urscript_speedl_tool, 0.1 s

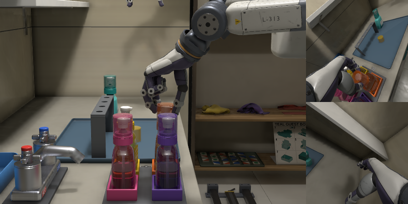R -28 -16 1771, 0 100 0, -99 0 17, 96, tips 15 -12 123, 21 106 124, 4 106 125, -13 107 122, -28 104 102. L 27 215 1030, -4 100 2, 85 4 -52, 31, tips 13 -21 124, 25 -67 125, 5 -68 125, -10 -43 56, -22 -42 51. Base. Camera 377, 0 19 98, 100 0 0

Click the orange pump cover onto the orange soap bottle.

speedl(in_tool([0.000, 0.000, 0.000, 0.00, 0.00, 0.00]), a=5) # right
rq_move(0) # right
set_thumb([0.000, 0.000, 0.000]) # right
set_index([0.000, 0.000, 0.000]) # right
set_middle([0.000, 0.000, 0.000]) # right
set_ring([0.000, 0.000, 0.000]) # right
set_little([0.000, 0.000, 0.000]) # right
speedl(in_tool([0.000, 0.000, 0.000, 0.00, 0.00, 0.00]), a=5) # left
rq_move(162) # left
set_thumb([0.001, 0.023, 0.000]) # left
set_index([-0.002, -0.025, 0.002]) # left
set_middle([0.000, -0.024, 0.002]) # left
set_ring([0.000, 0.000, 0.000]) # left
set_little([0.000, 0.000, 0.000]) # left
set_base([0.000, 0.000, 0.00])
